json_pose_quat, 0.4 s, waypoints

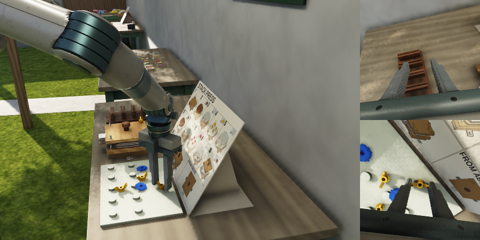R 571 -253 27, 0 0 -100, 65 -76 0, 39. L 540 356 184, 76 -7 -64, -9 -100 -1, 50. Base. Camera 451 -1146 596, 19 91 -37, 98 -21 -2
{"right": {"position": [0.571, -0.253, 0.027], "rotation": [0.001, -0.937, -0.349, 0.002], "gripper": 0.039}, "left": {"position": [0.540, 0.356, 0.184], "rotation": [0.016, 0.905, -0.044, 0.423], "gripper": 0.050}, "base": [0.000, 0.000, 0.000]}

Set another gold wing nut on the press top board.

{"right": {"position": [0.570, -0.251, 0.039], "rotation": [0.000, -0.934, -0.357, 0.000], "gripper": 0.033}, "left": {"rotation": [0.019, 0.906, -0.043, 0.421]}}
